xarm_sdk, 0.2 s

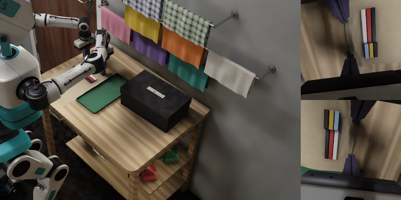R 579 -43 13, 1 0 -100, 100 -1 1, 2. L 578 98 13, 0 0 -100, -100 0 0, 2. Base. Camera -542 -1353 1480, 55 46 -70, 69 -72 7
right.set_servo_cartesian([578.6, -42.6, 13.2, 179.6, 0.1, 89.4])
right.set_gripper_position(12)
left.set_servo_cartesian([577.8, 97.5, 13.2, -179.9, 0.0, -90.3])
left.set_gripper_position(12)
base.move(0.0, 0.0, 0.0)

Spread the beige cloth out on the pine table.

right.set_servo_cartesian([577.3, -43.2, 11.2, 179.9, 0.2, 89.5])
right.set_gripper_position(0)
left.set_servo_cartesian([576.2, 97.9, 10.7, -180.2, 0.1, -90.3])
left.set_gripper_position(0)
base.move(-0.2, -0.1, 0.0)
